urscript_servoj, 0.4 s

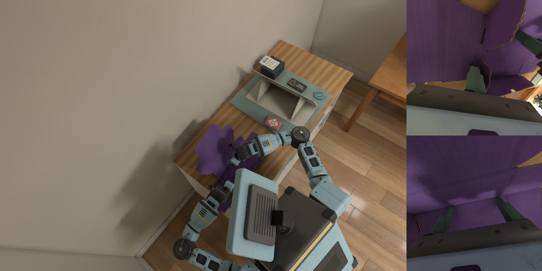R joints 115 38 -83 104 69 -82 55, 578 -153 17, 33 6 -94, 19 -98 0, 96. L joints 114 28 -82 114 82 -72 95, 457 -4 34, 8 -42 -90, 17 -89 43, 0. Torso joints 320. Base. Camera 122 207 1562, 41 -20 -89, -68 -72 -16
servoj([2.0083, 0.6640, -1.4549, 1.8150, 1.1986, -1.4308, 0.9647]) # right
rq_move(33) # right
servoj([1.9824, 0.4930, -1.4230, 1.9812, 1.4324, -1.2542, 1.6602]) # left
rq_move(255) # left
set_torso([0.320])
set_base([0.000, 0.000, 0.0000])

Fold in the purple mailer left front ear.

servoj([1.9885, 0.6642, -1.4676, 1.8065, 1.2036, -1.4205, 0.9555]) # right
rq_move(32) # right
servoj([2.0002, 0.3492, -1.4499, 1.9191, 1.3893, -1.2496, 1.7516]) # left
